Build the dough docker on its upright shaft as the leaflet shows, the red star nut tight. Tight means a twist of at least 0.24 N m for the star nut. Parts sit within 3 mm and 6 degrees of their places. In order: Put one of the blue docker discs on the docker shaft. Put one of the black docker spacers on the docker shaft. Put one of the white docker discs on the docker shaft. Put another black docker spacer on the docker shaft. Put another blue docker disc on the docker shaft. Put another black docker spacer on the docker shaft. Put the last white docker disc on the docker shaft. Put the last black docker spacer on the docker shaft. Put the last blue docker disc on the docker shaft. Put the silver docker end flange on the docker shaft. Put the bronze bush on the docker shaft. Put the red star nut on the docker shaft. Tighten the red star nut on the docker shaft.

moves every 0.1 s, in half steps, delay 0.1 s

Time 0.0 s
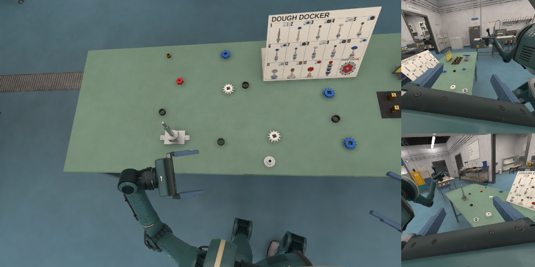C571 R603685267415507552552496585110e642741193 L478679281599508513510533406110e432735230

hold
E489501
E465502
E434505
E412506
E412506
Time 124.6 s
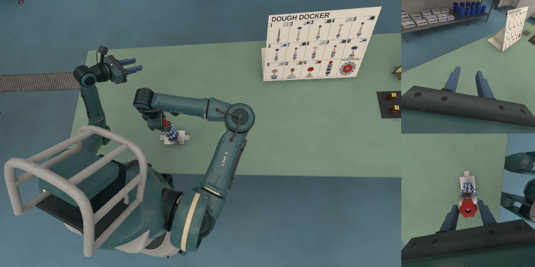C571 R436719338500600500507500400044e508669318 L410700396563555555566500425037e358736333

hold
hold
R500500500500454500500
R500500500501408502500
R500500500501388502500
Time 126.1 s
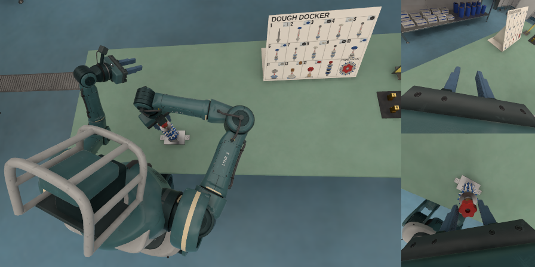C571 R436719338500600500572500569044e508675319 L410700396563555555566500425037e358736333

R500500500501384502500
R501500502501386502500
R500500500502386499500
R500500500502386499500
R500500500500384500500e502498499
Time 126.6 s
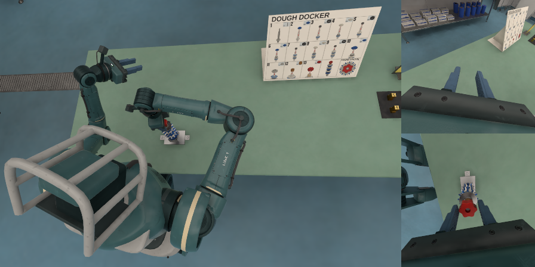C571 R436719338500600500478500598044e508677319 L410700396563555555566500425037e358736333

R500500500500384500500e501478497
R500500500501386502500
R500498500501386502500
R500500500500384500500
R500502500500386500500
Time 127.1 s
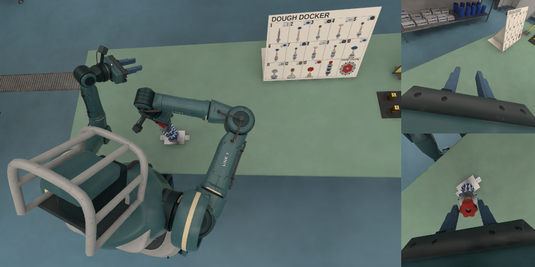C571 R436719338500600500405500531044e508675319 L410700396563555555566500425037e358736334

R500500500500384500500
R500500500500386500500
R500500500501384502500e500498500
R500500500501386502500
R500500500503394501500
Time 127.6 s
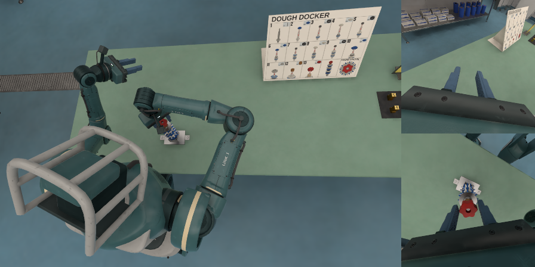C571 R436719338500600500425500434044e508677319 L410700396563555555566500425037e358736334

R500502500502430499500
hold
R500500500500496500500
R500500500500500500460
R500500500500500500460
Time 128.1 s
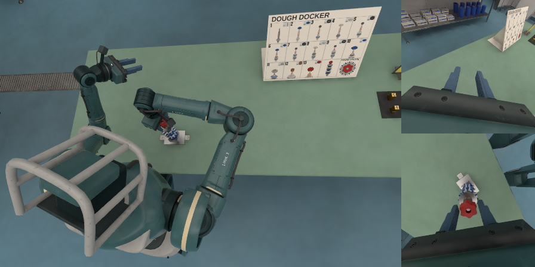C571 R436719338500600500458500409044e508678319 L410700396563555555566500425037e358736334

R500500500500500500460
R500500500500500500465
hold
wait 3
R500500500500546500500
R500500500500592500500
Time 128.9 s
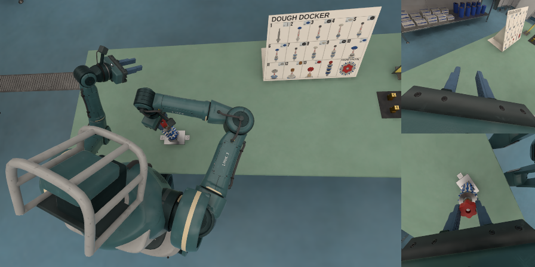C571 R436719338500600500458500409034e508678319 L410700396563555555566500425037e358736334

R500500500497614499500
R500500500497614499500
R500500500499614498500
R500500500500616500500
R500500500498614501500
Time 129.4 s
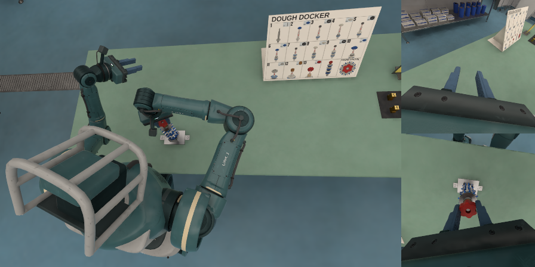C571 R436719338500600500402500480034e508676319 L410700396563555555566500425037e358736334

R500500500498616501500
R500500500497614499500
R500500500498616501500
R499500498498614501500
R499500498498614501500
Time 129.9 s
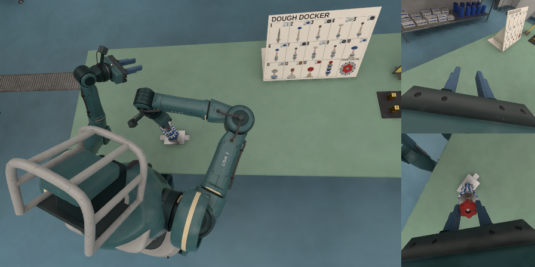C571 R436719338500600501433500574034e508674319 L410700396563555555566500425037e358736334

R499500498498616501500
R499500498498614501500
R499500498498616501500
R500500500498614501500
R500500500498614501500
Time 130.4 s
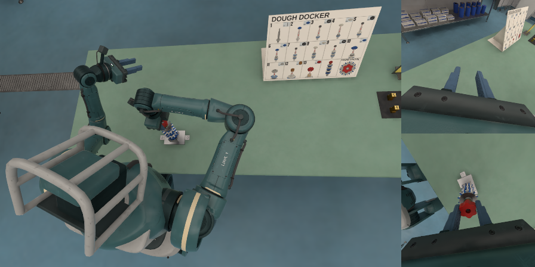C571 R436719338501600501529499596034e508671318 L410700396563555555566500425037e358736334

R500500500498614501500
R499500498498616501500
R499500498498614501500
R499500498498616501500
R500500500498616501500
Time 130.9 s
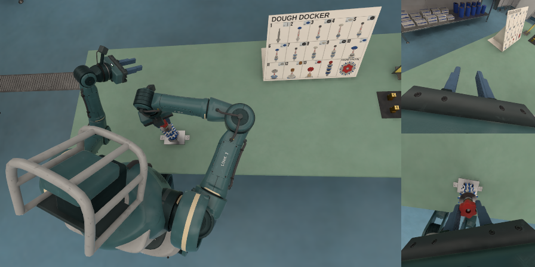C571 R436719338501600501597499524034e508668318 L410700396563555555566500425037e358736334

R498500501498614501500
R497500499498614501500
R499500498500616500500
R499500498500616500500
R500500500498616501500
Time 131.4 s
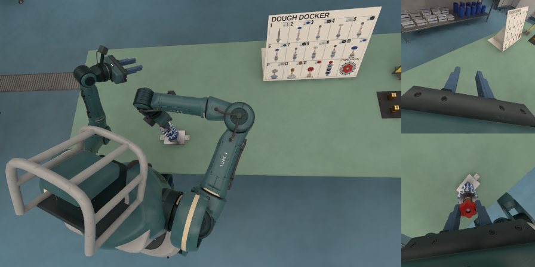C571 R436719338501600500571500429034e508665317 L410700396563555555566500425037e358736334

R500500500498608501510
R500500500498570501500
R500500500500528500500
hold
hold
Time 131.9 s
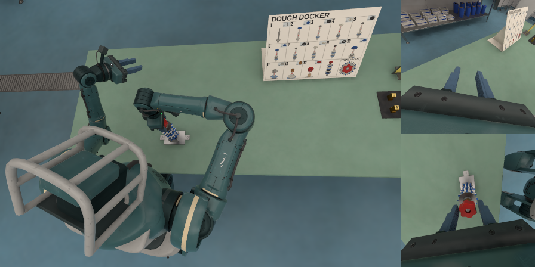C571 R436719338500600500505500400044e508662317 L410700396563555555566500425037e358736334

hold
R500500500500452500500
R500500500500408500500
R500500500501386502500
R500500500501386502500
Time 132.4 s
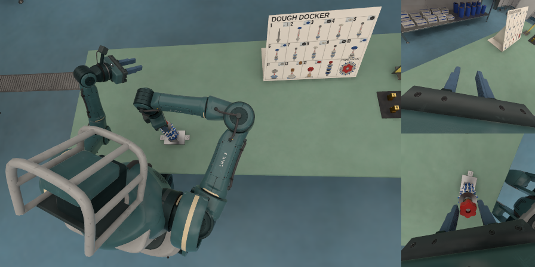C571 R436719338500600500546500411044e508663317 L410700396563555555566500425037e358736334

R500500500500386500500
R500500500500386500500
R500500500501386502500
R500500500501384502500
R500502500503386501500
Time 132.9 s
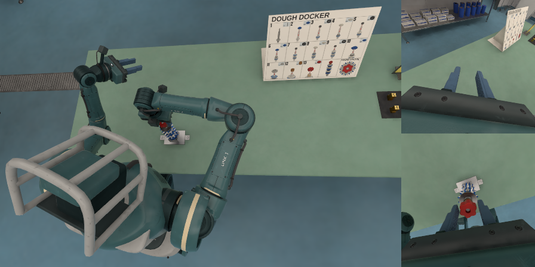C571 R436719338500600500600500493044e509668318 L410700396563555555566500425037e358736334

R498500501503384501500
R500500500500386500500
R500500500500386500500e496502502
R500500500501386502500
R500500500501386502500
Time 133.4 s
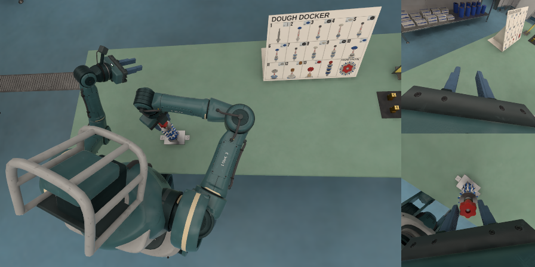C571 R436719338500600500557500582044e508671318 L410700396563555555566500425037e358736334

R500500500501386502500
R500500500502386499500
R500500500502386499500
R500500500500386500500
R500500500501386502500
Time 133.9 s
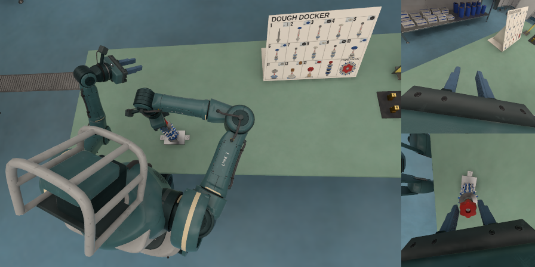C571 R436719338500600500459500591044e508673319 L410700396563555555566500425037e358736334

R500500500501386502500
R500500500500386500500
R500500500500386500500
R500500500500386500500
R500500500500386500500
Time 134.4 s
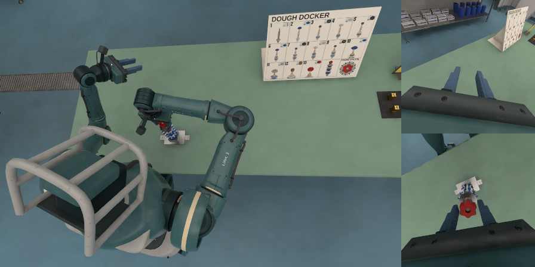C571 R436719338500600500401500512044e508676319 L410700396563555555566500425037e358736334

R500500500501386502500
R500500500501384502500
R501500502503386501500
R500500500502392499500
R500500500500432500500
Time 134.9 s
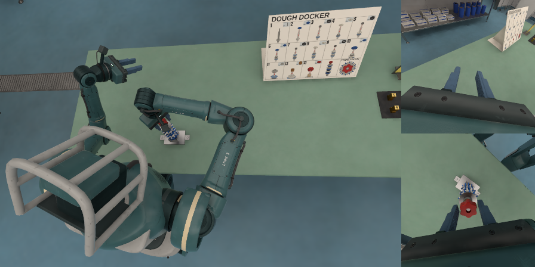C571 R436719338500600500438500421044e508678319 L410700396563555555566500425037e358736334

R500500500500472500500
hold
R500500500500500500460
R500500500500502500460
R500500500500502500462
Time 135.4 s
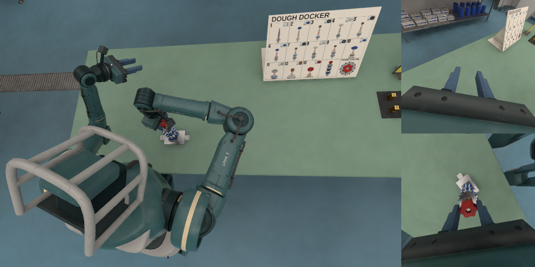C571 R436719338500600500456500410035e508679319 L410700396563555555566500425037e358736334

hold
hold
hold
R500500500500546500500
R500500500500592500500
R500500500499612498500
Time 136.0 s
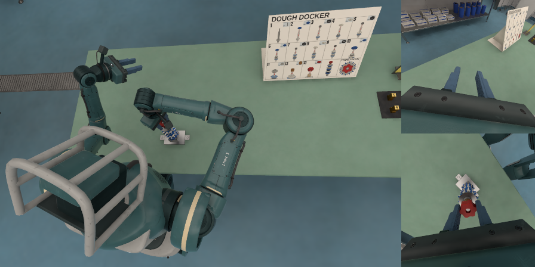C571 R436719338500600500438500422034e508678319 L410700396563555555566500425037e358736334

R500500500497612499500
R500500500497614499500
R502500499497614499500
R500500500498614501500
R500500500498614501500
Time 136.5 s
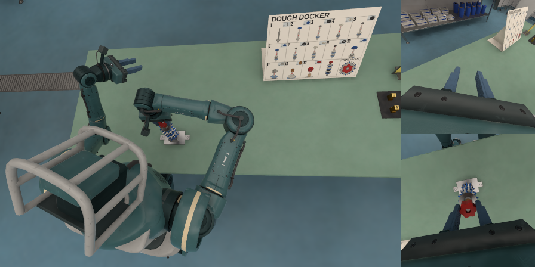C571 R436719338500600500401500512034e508677319 L410700396563555555566500425037e358736334

R499500498497616499500
R499500498497616499500
R499500498498614501500
R499500498498614501500e501484497
R499500498498614501500
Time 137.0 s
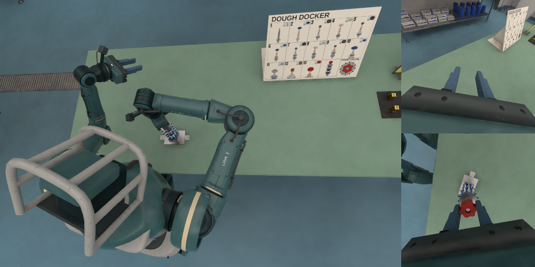C571 R436719338500600501459499591034e508675319 L410700396563555555566500425037e358736334

R500500500498614501500
R500500500498614501500
R500500500498614501500
R499502498498614501500
R499502498498616501500
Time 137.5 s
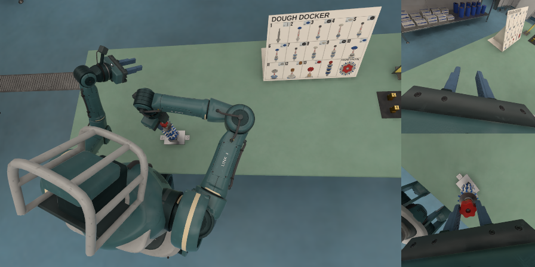C571 R436719338501600501557499582034e508671318 L410700396563555555566500425037e358736334

R499502498498616501500
R500502500498614501500
R500502500498614501500
R500502500498614501500
R499502498498614501500
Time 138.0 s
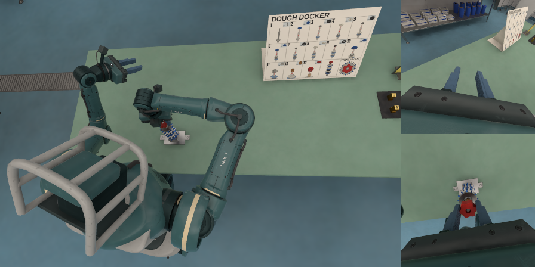C571 R436719338501600501600499493034e508668318 L410700396563555555566500425037e358736334

R499502498498614501500
R500502500498616501500
R500502500498616501500
R500502500498614501500
R500502500500608500510
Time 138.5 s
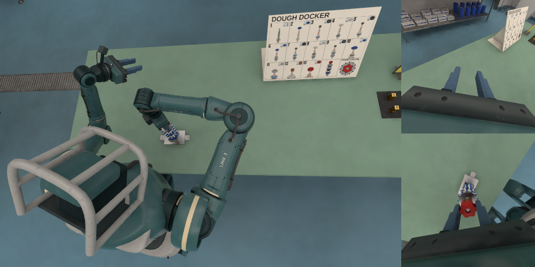C571 R436719338500600500545500411034e508664317 L410700396563555555566500425037e358736334

R500502500500568500500
R500502500498528501500
R500500500
R500500500500500500500
hold
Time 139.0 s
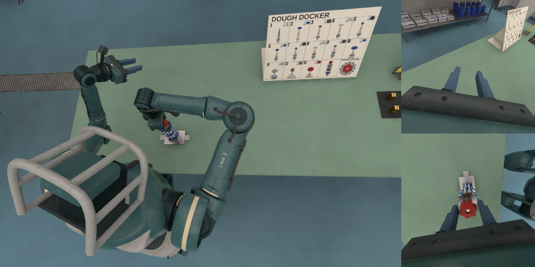C571 R436720338500600500506500400044e508662316 L410700396563555555566500425037e358736334

hold
R500498500500454500500
R500498500500408500500
R500500500501386502500
R500500500501386502500
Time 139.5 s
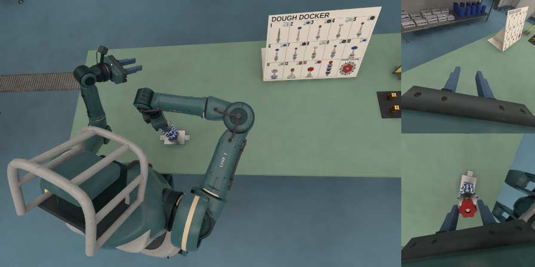C571 R436719338500600500546500411044e508663317 L410700396563555555566500425037e358736334

R500500500501386502500
R498500501501386502500
R500502500502386499500
R500500500502386499500
R500500500501386502500
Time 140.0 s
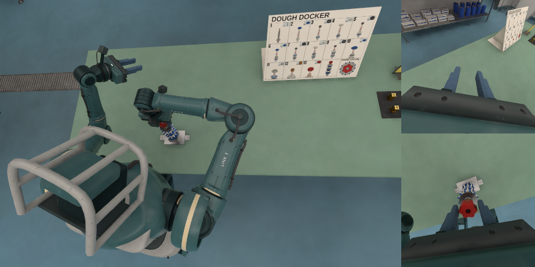C571 R436720338500600500600500493044e508668318 L410700396563555555566500425037e358736334

R500500500501386502500
R501500502501388502500
R500500500500386500500
R500500500500384500500
R500500500503386501500
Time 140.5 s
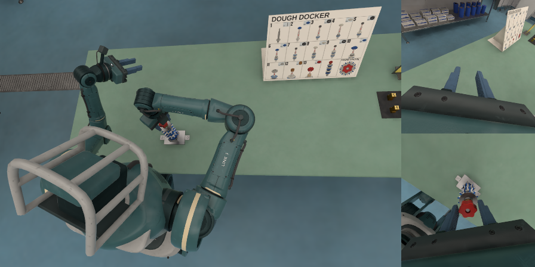C571 R436720338500600500557500582044e508672318 L410700396563555555566500425037e358736334

R500500500501386502500e503506501
R500500500500386500500
R500500500500388500500
R500502500501386502500
R501500502501386502500
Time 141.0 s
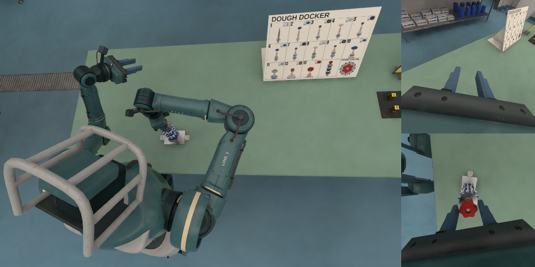C571 R436720338500600500459500591044e508674319 L410701396563555555566500425037e358736333

R500498500503386501500
R500500500502386499500
R500500500500386500500
R500500500500386500500
R500500500500386500500
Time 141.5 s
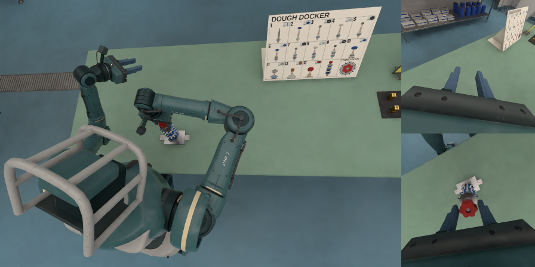C571 R436719338500600500401500512044e508676319 L410700396563555555566500425037e358736333

R500500500500386500500
R500500500501386502500
R500500500501386502500
R500500500500394500500
R500500500500432500500
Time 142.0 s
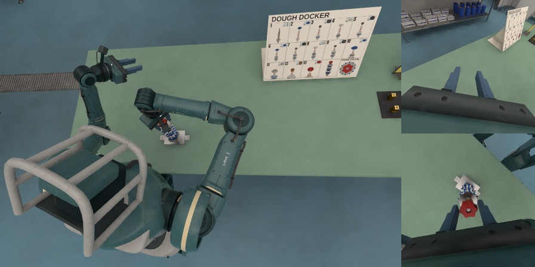C571 R436719338500600500438500422044e508678319 L410700396563555555566500425037e358736333

hold
R500500500
R500500500502500499460
R500500500500500500460
R500500500500500500462
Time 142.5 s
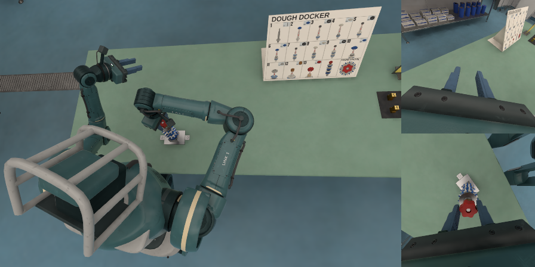C571 R436719338500600500456500410035e508678319 L410700396563555555566500425037e358736333

hold
hold
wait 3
R500500500500546500500
R500500500500592500500
R500500500500612500500
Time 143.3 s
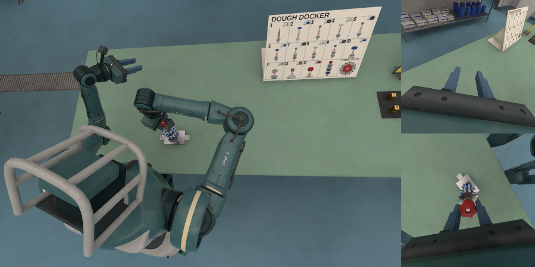C571 R436719338500600500445500416034e508678319 L410700396563555555566500425037e358736333

R500500500498612501500
R500500500498614501500
R500500500498616501500
R500500500498614501500
R500500500498614501500
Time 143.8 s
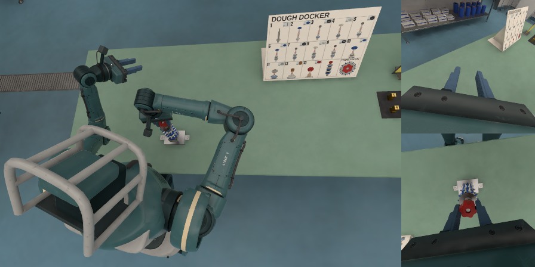C571 R436720338500600501400500503034e508677319 L410700396563555555566500425037e358736333

R500500500498616501500
R499500498498614501500
R499500498498614501500
R499500498498616501500e499484498
R500500500498614501500
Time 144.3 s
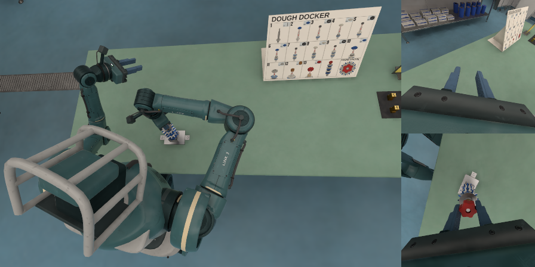C571 R436720338500600501451500587034e508675319 L410700396563555555566500425037e358736333

R500500500498614501500
R500500500497614499500
R500500500497614499500
R499500498497614499500
R499500498498614501500
